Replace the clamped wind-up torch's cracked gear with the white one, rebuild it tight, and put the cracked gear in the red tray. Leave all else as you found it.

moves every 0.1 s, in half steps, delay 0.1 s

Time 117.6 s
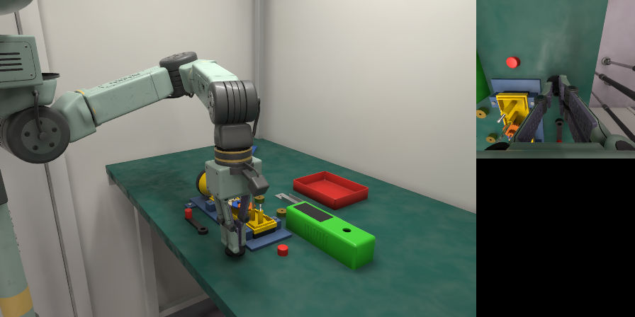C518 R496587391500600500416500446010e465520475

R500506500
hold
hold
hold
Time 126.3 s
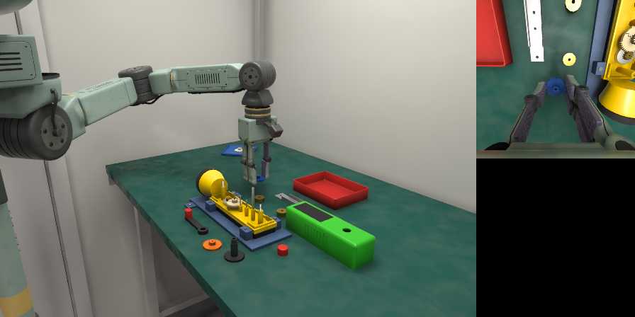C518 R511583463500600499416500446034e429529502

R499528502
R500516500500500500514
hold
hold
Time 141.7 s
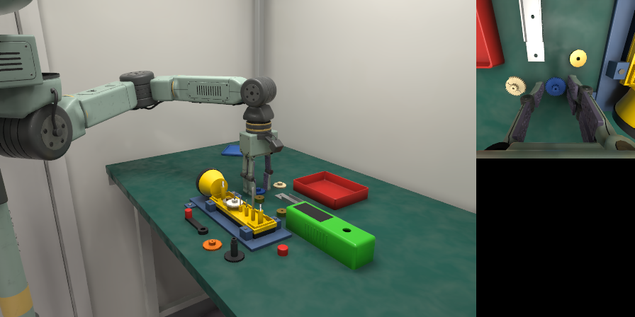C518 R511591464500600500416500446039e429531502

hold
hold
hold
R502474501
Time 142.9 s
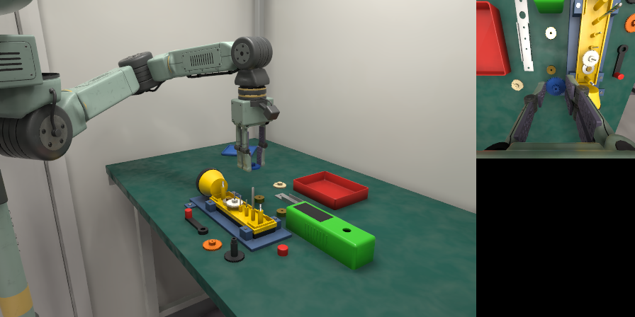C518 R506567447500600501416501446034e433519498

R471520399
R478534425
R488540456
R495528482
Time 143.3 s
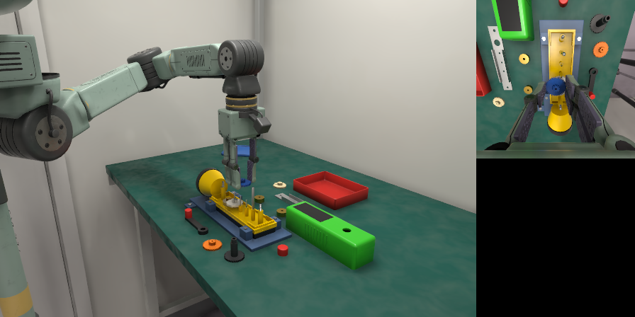C518 R500571427500600501416501446034e440517494

hold
hold
hold
R501520503
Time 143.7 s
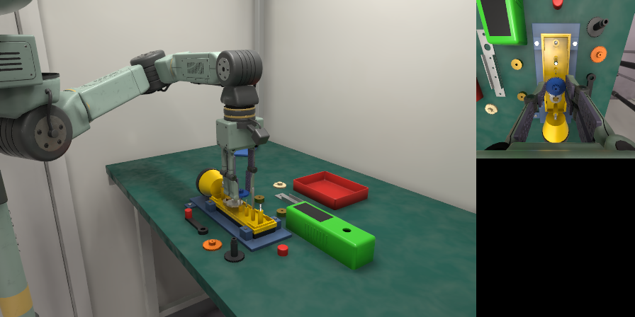C518 R499574425500600500416500446034e441518494

R499538502
R500536500
R500522500498500499514
R500510500
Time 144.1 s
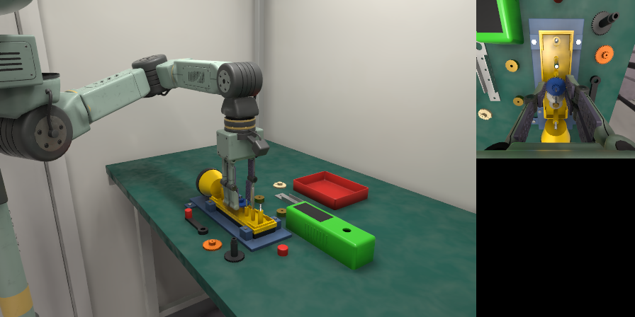C518 R499580425500600500416500446034e442521494

hold
hold
R500498500
hold
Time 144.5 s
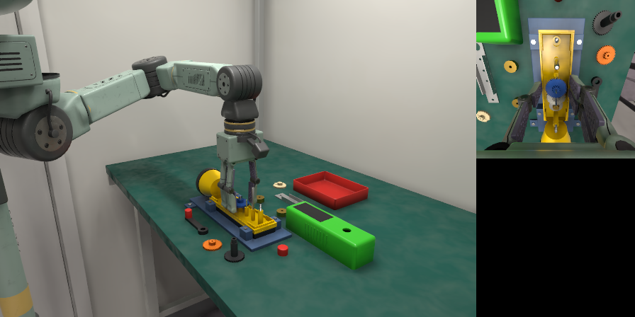C518 R499581425500600499416500446048e441522495

hold
hold
R500494500509500504500
R500490500514500507477
R499494497511500505500
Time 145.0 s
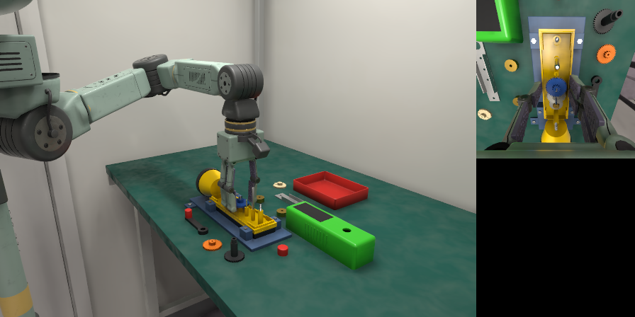C518 R499580425498600503416500446048e442521494

R500502500
hold
hold
hold
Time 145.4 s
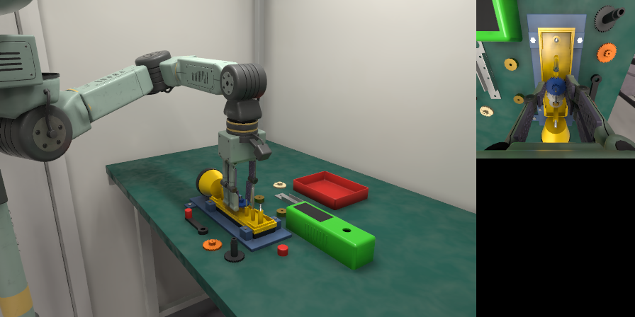C518 R499580425497600506416501446034e445519492

hold
R500498500493506497500
R499496502487512494500
R501496503489510495500
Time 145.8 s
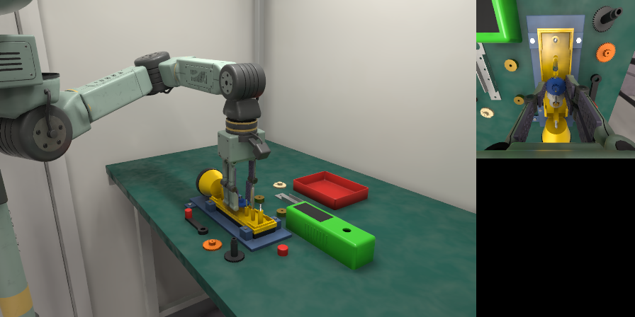C518 R499580425498600503414500449034e444519492

hold
hold
R500506500
R501512498
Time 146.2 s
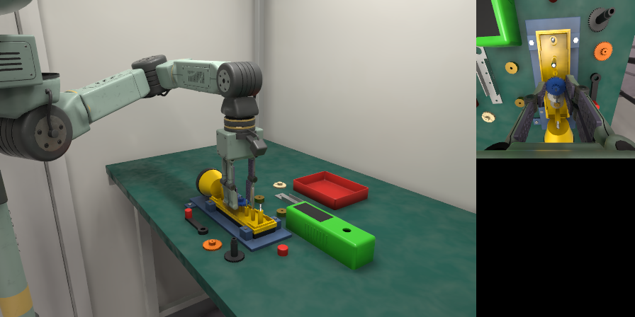C518 R499580425500600500413500451034e442521494

hold
R500504500
hold
hold
R502500501500500500514
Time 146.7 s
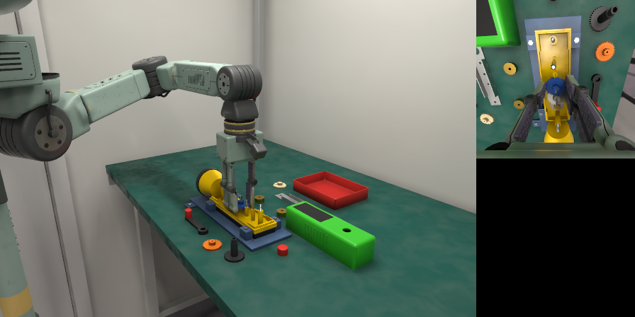C518 R499581425500600500413500451034e442522494

hold
R500500500
hold
hold
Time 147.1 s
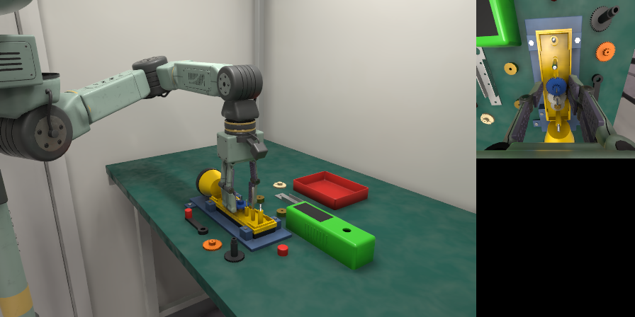C518 R499581425500600500413500451048e442522494

hold
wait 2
R498476495
R493454488
R483450467500498500500
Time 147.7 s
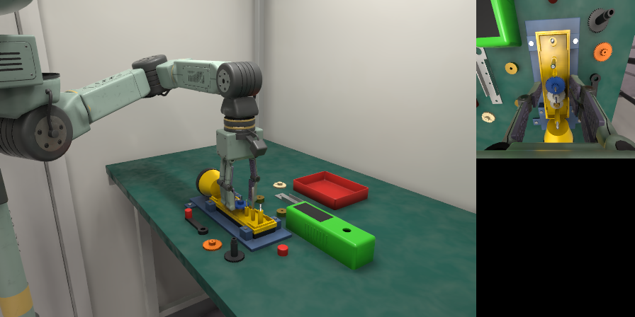C518 R499577424500600500413500451048e442519494

R470466448500496500500
R460492427500494500500
R453516418500494500500e540494473
R454540420500494500500
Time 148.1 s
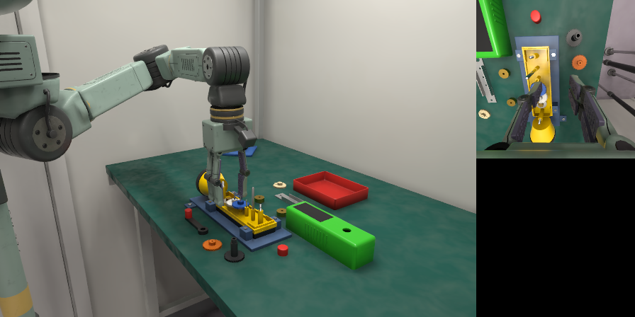C518 R492573412500600500414501448048e445515491

R461554433
R477558456
R490548480
R496530494
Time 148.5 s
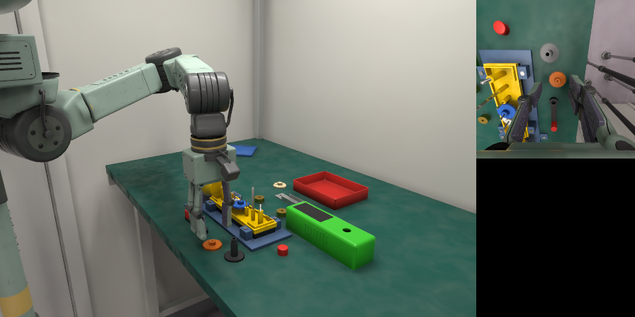C518 R486584400501600501415501447048e454517485

hold
hold
hold
R500516500
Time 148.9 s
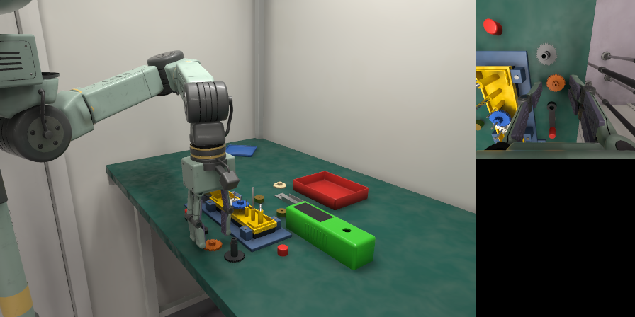C518 R485586400500600500415501447048e455519485

R500530500500498500477
R500526500
R500512500
hold
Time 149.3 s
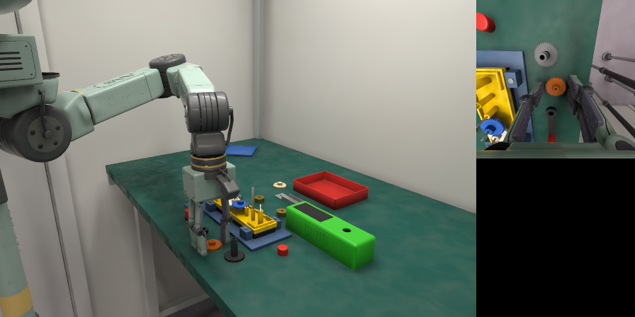C518 R485591400500600500416500446038e455520485

hold
R504504502500500500500
hold
hold
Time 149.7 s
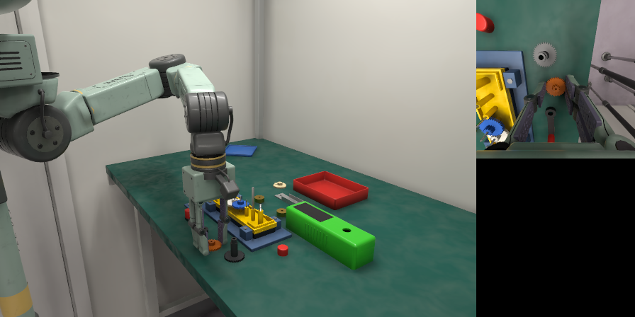C518 R485591400500600500416500446034e455521485

hold
R505478504
R507448508
R514422518
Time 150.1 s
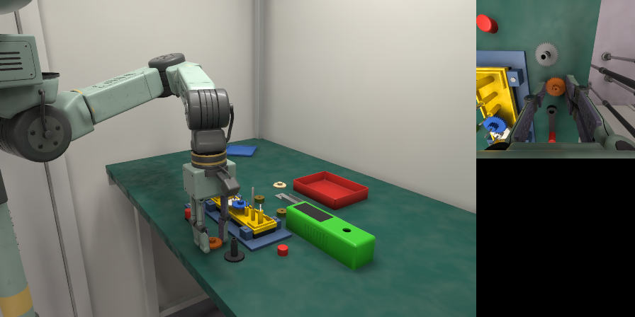C518 R486586401500600500416500446034e454518485

R524412529
R536416542
R546420551
R551432556
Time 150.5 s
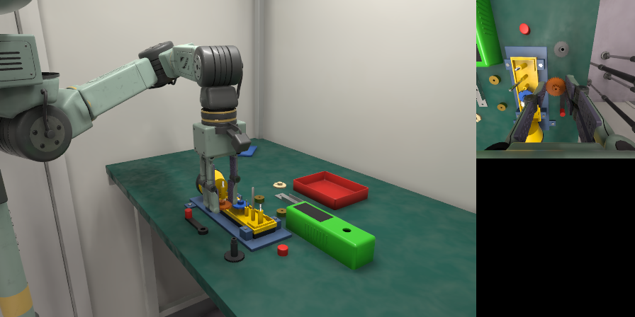C518 R493568409500600500416500446034e448512487

R551442556
R543472549e492506507
R533504538
R519540520
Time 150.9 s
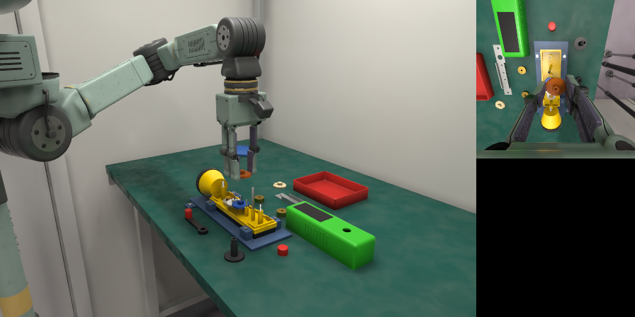C518 R501561418500600500416500446034e446512488

R508560506
R500562500
R500548500
R500528500
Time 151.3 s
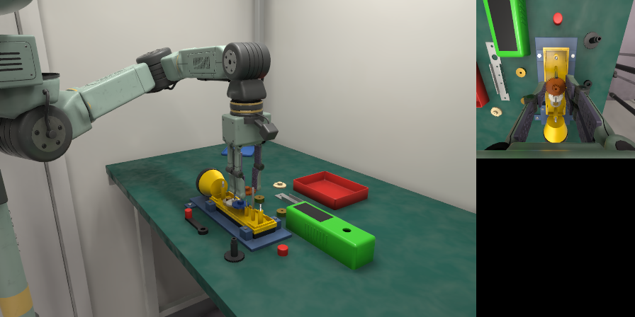C518 R503572420500600500416500446034e447517490

hold
hold
hold
R500516500
R500530500
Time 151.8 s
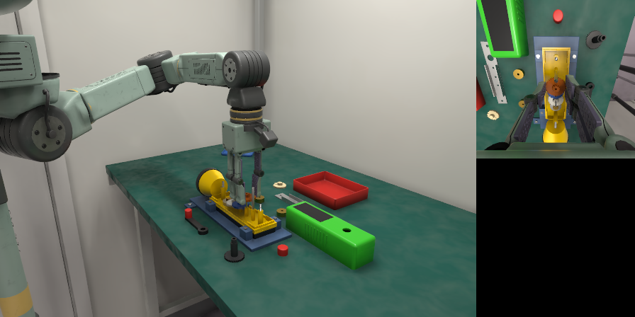C518 R503574420500600500416500446034e447519490

R500528500
R500516500500500500514
R500506500
hold
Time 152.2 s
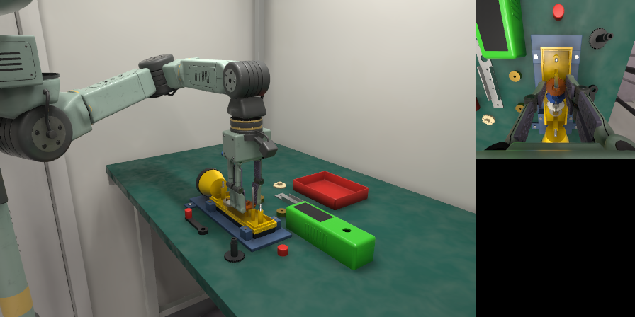C518 R503579420500600500416500446034e447521491

hold
hold
hold
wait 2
R500474500
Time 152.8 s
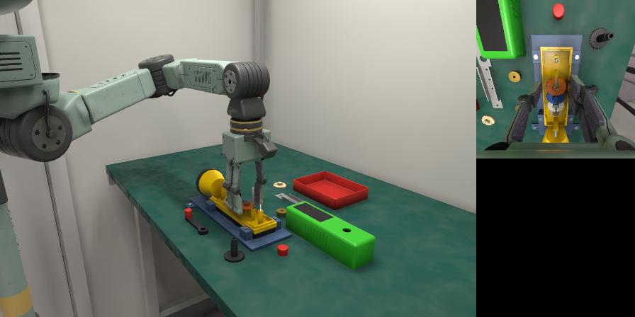C518 R503579420500600500416500446048e447521491

R499446497500500500478
R499420493
R496416485
R491440463
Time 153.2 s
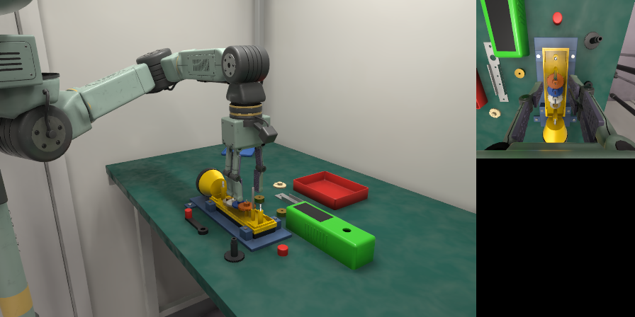C518 R502567419501600500416500446039e447514489

R487478440
R484516423
R483542416500498500500
R481560415
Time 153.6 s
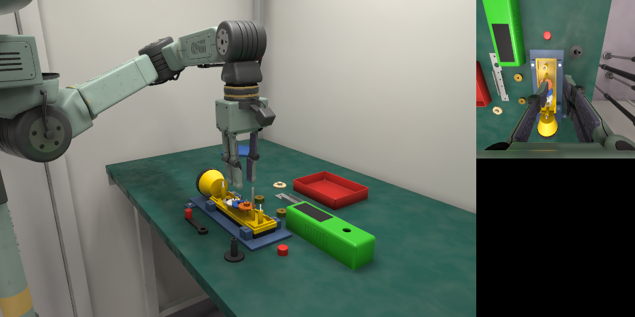C518 R500563408500600500416501446026e452511484

R482564422
R487558445
R492548465
R496526485
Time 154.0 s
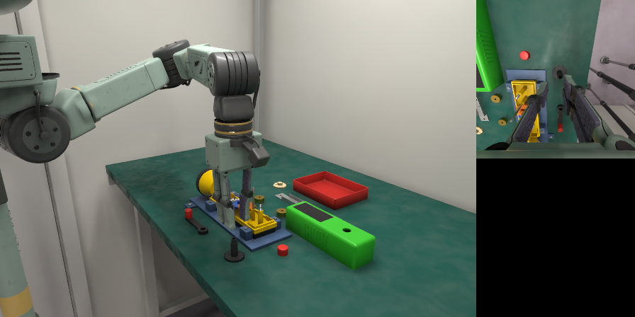C518 R497576393500600501416501445026e462513476

hold
R500500500
hold
R500504500
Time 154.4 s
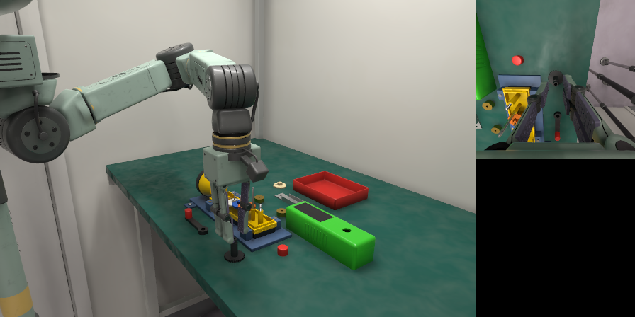C518 R496579391500600500416500445026e463514475

R500520500
R500538500
R500540500
R500530500497500501474
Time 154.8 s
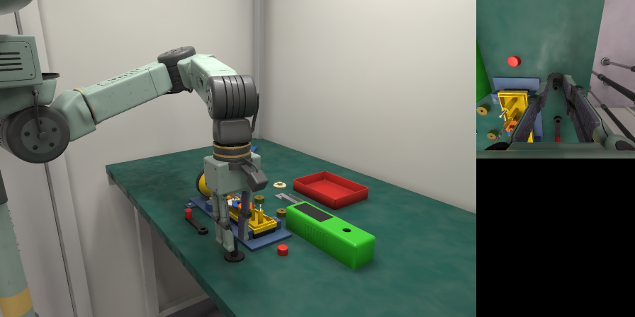C518 R496584391500600500416500445026e464516475

R500518500
R500510500500500500500
hold
hold
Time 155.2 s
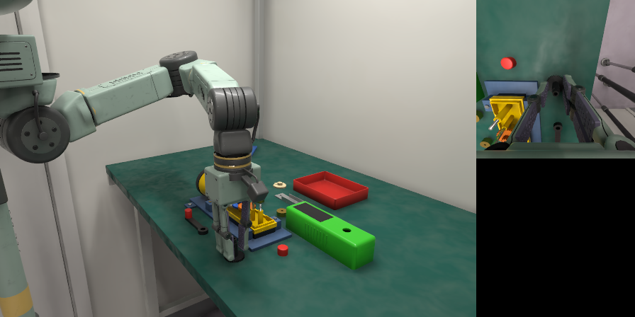C518 R496588390500600500416500445025e464519475

hold
hold
hold
hold
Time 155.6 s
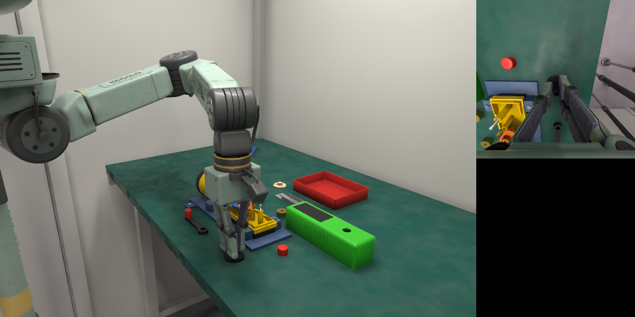C518 R496588391500600500416500445010e464518475

R500472504
R504442511e488482507
R510418525
R518412542
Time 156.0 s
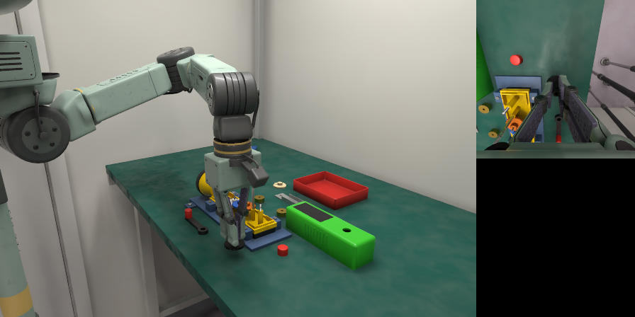C518 R497580392500600499416500445009e463516476

R525416559
R530426572
R532444577500502500500
R530462572
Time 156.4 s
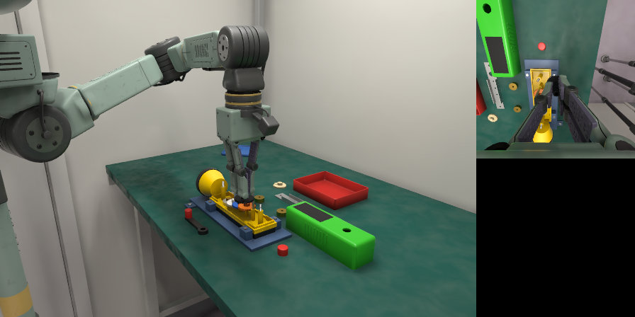C518 R503562407500600499416500446009e453511483

R521490552
R512514530
R505518513
hold
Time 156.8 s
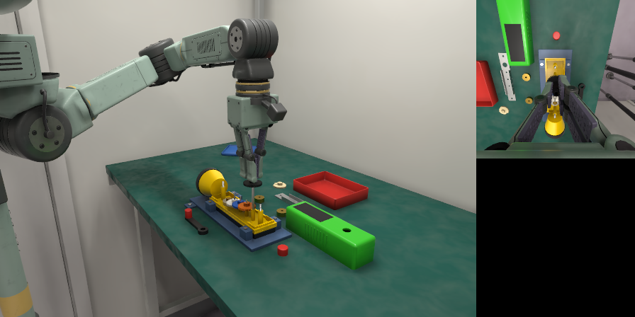C518 R506562415500600499416500446009e450512486

R500502500
hold
hold
hold
R500516500
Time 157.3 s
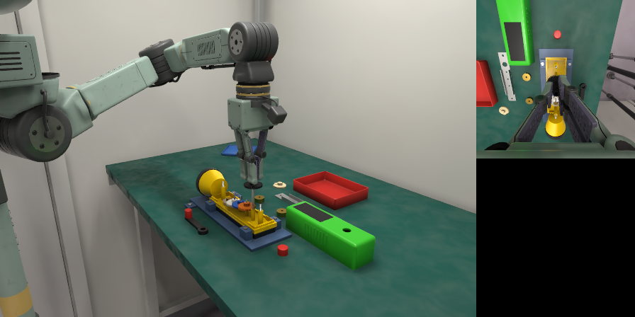C518 R506562415500600499416500446009e450512486

R500534500502500501500
R500544500
R500546500500500500500
R500538500
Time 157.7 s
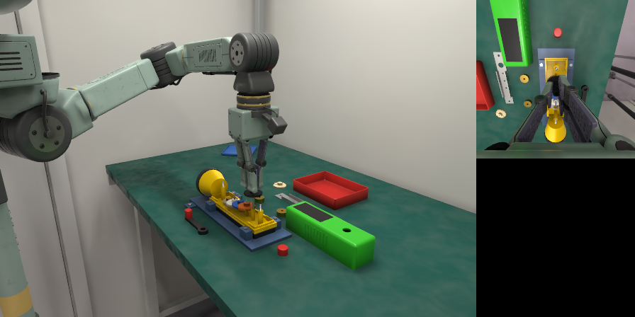C518 R506568415500600500416500446009e451514486

R500530500
R500518500
R500512500500500500516
hold
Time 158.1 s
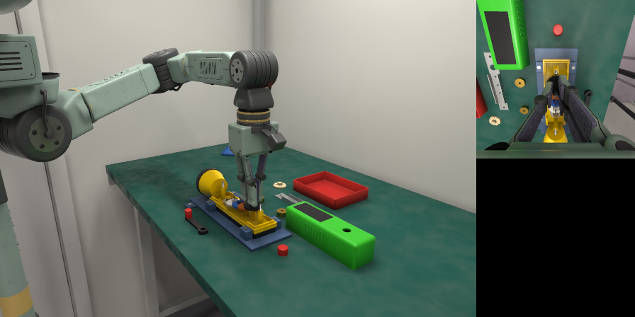C518 R506575415500600500416500446009e451517487

hold
hold
hold
hold
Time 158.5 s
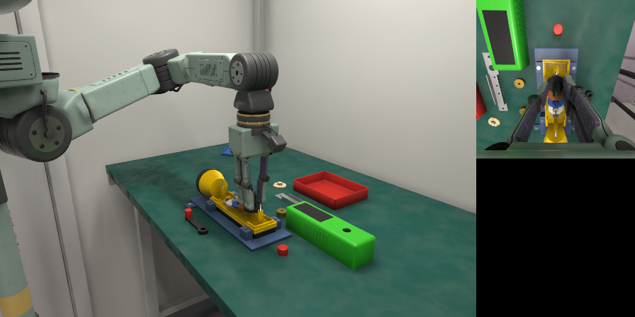C518 R506575415500600500416500446025e451518487

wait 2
R500474500
R502448501500500500513
R506432505
R514440513
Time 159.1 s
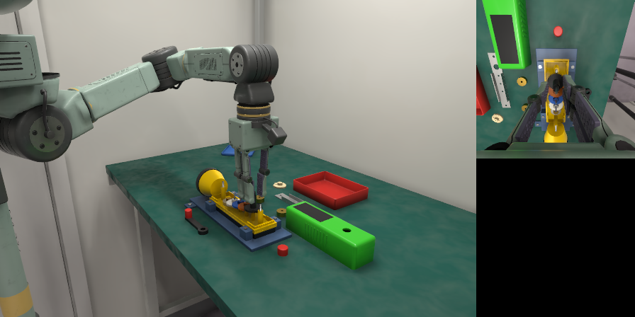C518 R506570415500600500416500446026e451515486

R530468530
R549504546
R562532556
R566546561
